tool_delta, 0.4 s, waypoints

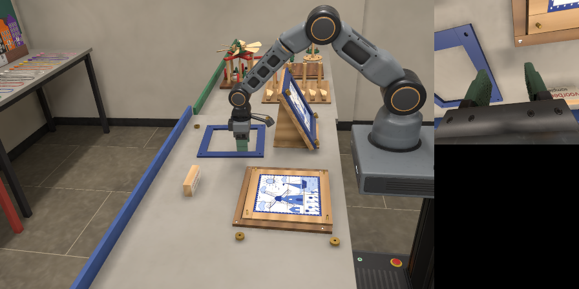R 35 678 1173, 0 100 0, -16 0 -99, 55. Base. Camera 775, -4 50 87, 100 9 0

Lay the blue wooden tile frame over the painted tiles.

R439430524501500498500 B500500500
